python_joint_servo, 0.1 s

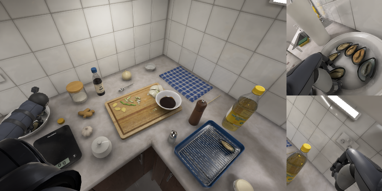R joints 78 70 -73 121 34 -70 69, 585 -329 317, 40 -8 -91, 89 -20 40, 0, tips 21 44 80, 17 48 125, 6 44 74, -10 40 66, -22 39 60. L joints -23 51 27 83 18 -99 124, 225 720 20, 7 15 -99, 81 -58 -3, 27, tips 16 -19 124, 15 -77 126, 7 -43 74, -10 -40 66, -22 -39 60. Torso joints 847. Base. Head 25 46. Camera 123 33 650, 63 30 -72, 42 -91 0
right.servo_j([1.355, 1.224, -1.269, 2.107, 0.594, -1.216, 1.212])
right.gripper.move(0.000)
right.move_thumb(0.021, 0.044, 0.080)
right.move_index(0.017, 0.048, 0.125)
right.move_middle(0.006, 0.044, 0.074)
right.move_ring(-0.010, 0.040, 0.066)
right.move_little(-0.022, 0.039, 0.060)
left.servo_j([-0.402, 0.898, 0.466, 1.451, 0.320, -1.724, 2.165])
left.gripper.move(0.027)
left.move_thumb(0.016, -0.019, 0.124)
left.move_index(0.015, -0.077, 0.126)
left.move_middle(0.007, -0.043, 0.074)
left.move_ring(-0.010, -0.040, 0.066)
left.move_little(-0.022, -0.039, 0.060)
torso.move(0.847)
base.move(0.000, 0.000, 0.000)
head.move(0.438, 0.802)

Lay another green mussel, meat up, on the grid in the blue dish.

right.servo_j([1.356, 1.223, -1.269, 2.106, 0.594, -1.216, 1.212])
right.move_middle(0.006, 0.044, 0.075)
right.move_ring(-0.009, 0.040, 0.066)
left.servo_j([-0.400, 0.898, 0.461, 1.448, 0.319, -1.723, 2.165])
left.gripper.move(0.028)
left.move_thumb(0.013, -0.017, 0.124)
left.move_little(-0.021, -0.039, 0.060)
head.move(0.436, 0.802)
